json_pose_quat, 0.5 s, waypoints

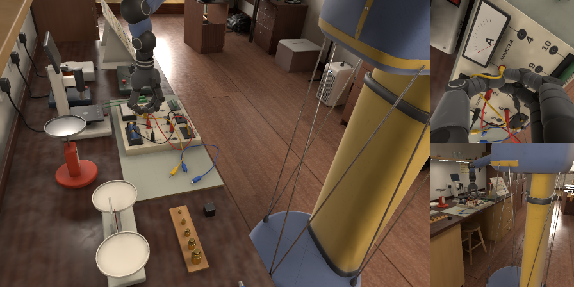R 696 -278 828, 1 0 -100, -85 -53 -1, 0, tips 0 -7 157, 15 10 158, -15 3 160. Base. Camera 733 730 1431, -24 -77 -59, -97 23 9
{"arm": {"position": [0.696, -0.278, 0.828], "rotation": [0.002, -0.874, 0.486, -0.006], "gripper": 0.000, "thumb": [0.000, -0.007, 0.157], "index": [0.015, 0.010, 0.158], "middle": [-0.015, 0.003, 0.160]}, "base": [0.000, 0.000, 0.000]}

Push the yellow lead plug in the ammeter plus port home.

{"arm": {"position": [0.695, -0.277, 0.834], "rotation": [0.003, -0.874, 0.485, -0.004], "gripper": 0.009, "thumb": [0.000, -0.019, 0.158], "index": [0.015, 0.018, 0.160], "middle": [-0.015, 0.017, 0.160]}}
